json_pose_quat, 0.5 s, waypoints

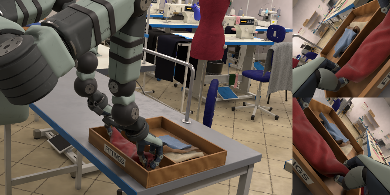R 466 -105 854, 2 0 -100, 100 4 2, 0, tips 13 35 103, 18 48 105, 3 48 105, -11 44 102. L 474 93 858, 2 -1 -100, -100 4 -2, 0, tips 13 -35 104, 17 -47 106, 3 -47 105, -11 -42 102. Base. Camera -150 -862 1354, 59 75 -30, 80 -59 9
{"right": {"position": [0.466, -0.105, 0.854], "rotation": [0.009, 0.693, 0.721, 0.006], "gripper": 0.000, "thumb": [0.013, 0.035, 0.103], "index": [0.018, 0.048, 0.105], "middle": [0.003, 0.048, 0.105], "ring": [-0.011, 0.044, 0.102]}, "left": {"position": [0.474, 0.093, 0.858], "rotation": [0.004, -0.691, 0.723, -0.008], "gripper": 0.000, "thumb": [0.013, -0.035, 0.104], "index": [0.017, -0.047, 0.106], "middle": [0.003, -0.047, 0.105], "ring": [-0.011, -0.042, 0.102]}, "base": [0.000, 0.000, 0.000]}

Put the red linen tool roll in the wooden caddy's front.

{"right": {"position": [0.467, -0.105, 0.846], "thumb": [0.014, 0.044, 0.100], "index": [0.017, 0.042, 0.102], "middle": [0.003, 0.046, 0.104]}, "left": {"position": [0.473, 0.092, 0.850], "thumb": [0.014, -0.046, 0.099], "index": [0.017, -0.039, 0.103], "middle": [0.003, -0.044, 0.104], "ring": [-0.011, -0.043, 0.102]}}
